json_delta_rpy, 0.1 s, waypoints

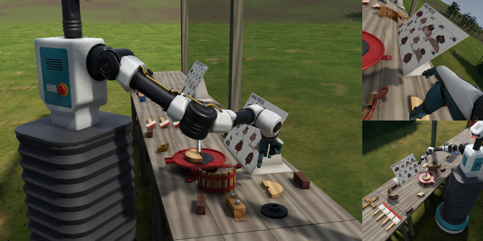R 427 -544 108, 1 16 -99, 99 10 3, 96, tips 15 -9 124, 24 103 125, 6 103 125, -10 40 66, -22 39 59. Base. Camera -939 -1078 684, 80 54 -28, 56 -83 -1

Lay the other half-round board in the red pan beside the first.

{"arm": {"position": {"x": -9.8, "y": -37.5, "z": -46.6}, "rotation": {"roll": 2.8, "pitch": 1.3, "yaw": -9.8}, "grip": 0.99, "thumb": {"thumb_x": 0.1, "thumb_y": 0.1, "thumb_z": 0.0}, "index": {"index_x": -0.2, "index_y": -0.3, "index_z": -0.4}, "middle": {"middle_x": -0.1, "middle_y": 0.0, "middle_z": -0.1}, "ring": {"ring_x": -0.1, "ring_y": 0.1, "ring_z": -0.3}, "little": {"little_x": 0.2, "little_y": 0.0, "little_z": 0.1}}, "base": {"forward": -0.4, "left": -0.4, "turn_left": 0.0}}
